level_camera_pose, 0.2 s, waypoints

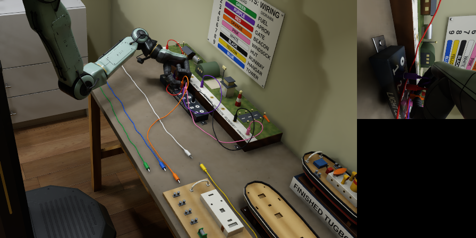R 112 867 1374, 42 60 -68, 88 -7 47, 0, tips 19 40 128, 25 63 132, 8 54 76, -13 52 67. Base. Camera 916, 6 60 79, 99 -10 0
R528717593542560432588493547000t500500500i500500500m500500500r500500500 B500500500

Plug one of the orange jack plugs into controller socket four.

R528719593541560432588493547000t505518491i504480485m500499500
